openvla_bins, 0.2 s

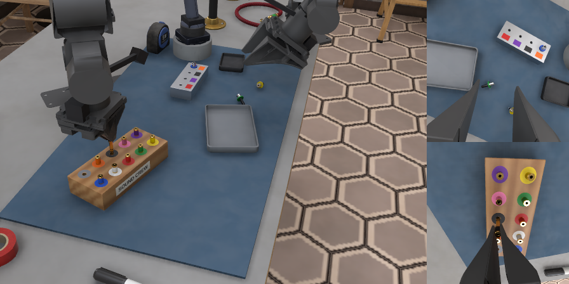R -178 -14 843, -4 80 59, 94 23 -24, 8. L 72 -185 1029, -60 63 49, -1 -62 79, 50. Camera 583, 4 -80 -60

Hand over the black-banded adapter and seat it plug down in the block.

128 132 131 127 128 128 0 128 128 128 128 128 128 169
